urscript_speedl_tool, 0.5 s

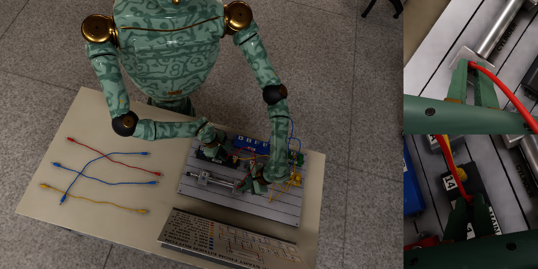R 205 1203 457, 53 82 -22, -41 2 -91, 10. L 267 1202 328, -48 87 -7, -12 1 99, 10. Base. Camera 2083, 8 90 42, 100 -9 0

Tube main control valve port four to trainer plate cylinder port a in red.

speedl(in_tool([0.005, -0.001, -0.003, 0.00, 0.01, -0.01]), a=5) # right
rq_move(254) # right
speedl(in_tool([0.001, -0.003, -0.006, 0.01, 0.01, 0.00]), a=5) # left
rq_move(255) # left
set_base([0.000, 0.000, 0.000])
